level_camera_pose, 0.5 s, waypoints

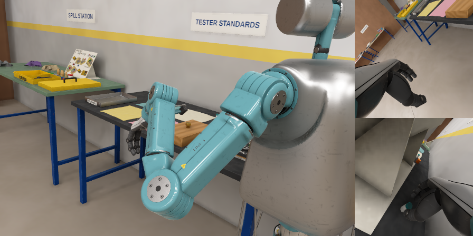R 698 495 1490, -3 100 3, -67 -4 74, 36, tips 15 22 124, 21 73 125, 4 73 125. L -80 382 818, 7 99 -8, 73 -11 -67, 54, tips 15 -12 124, 21 -81 125, 4 -81 126. Base. Camera 548, 2 30 95, 100 -8 0
R674624623497600503433496574036t500500500i500500500m500500500 L480596455507599492573489433054t500500500i500500500m500500500 B500500500

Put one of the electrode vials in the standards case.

R674627623497600503433496574034i500498500m500498500 L480596454507599492573489433054
